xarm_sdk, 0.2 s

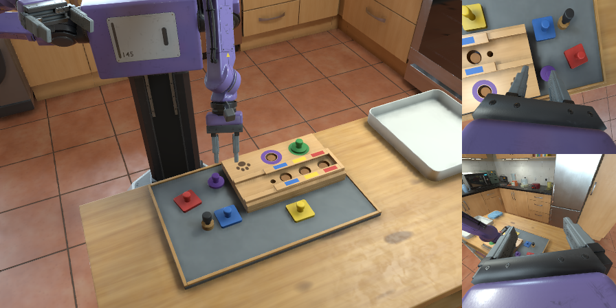R 435 -124 480, 74 65 -15, 67 -72 18, 94. L 497 199 105, 45 -5 -89, -11 -99 -1, 42. Camera 1353 145 901, -74 6 -67, 12 99 -4
right.set_servo_cartesian([434.9, -124.5, 479.9, 129.3, -76.2, 93.0])
right.set_gripper_position(850)
left.set_servo_cartesian([496.5, 199.0, 105.1, -179.7, -27.2, -6.5])
left.set_gripper_position(381)

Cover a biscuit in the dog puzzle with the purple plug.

right.set_servo_cartesian([434.7, -124.1, 480.0, 129.2, -76.3, 93.1])
left.set_servo_cartesian([507.3, 165.1, 84.0, -180.2, -27.1, -8.2])
